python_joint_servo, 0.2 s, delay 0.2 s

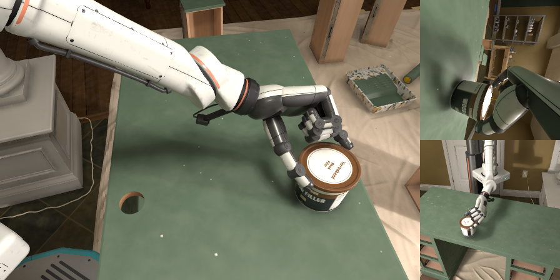R joints 36 33 100 75 -33 -109, 572 -551 878, -26 -79 -55, 95 -30 -1, 76, tips 22 1 177, 21 133 178, 9 64 89, -14 60 80, -31 59 72. Torso joints 428. Camera 151 -553 1388, 55 34 -77, 49 -87 -4
arm.servo_j([0.628, 0.578, 1.743, 1.302, -0.582, -1.899])
arm.gripper.move(0.076)
arm.move_thumb(0.022, 0.001, 0.177)
arm.move_index(0.021, 0.133, 0.178)
arm.move_middle(0.009, 0.064, 0.089)
arm.move_ring(-0.014, 0.060, 0.080)
arm.move_little(-0.031, 0.059, 0.072)
torso.move(0.428)

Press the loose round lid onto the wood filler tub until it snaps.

arm.servo_j([0.628, 0.591, 1.747, 1.276, -0.590, -1.865])
arm.gripper.move(0.061)
arm.move_thumb(0.022, 0.014, 0.178)
arm.move_index(0.022, 0.121, 0.179)
arm.move_middle(0.009, 0.063, 0.090)
arm.move_ring(-0.015, 0.060, 0.080)
arm.move_little(-0.030, 0.059, 0.073)
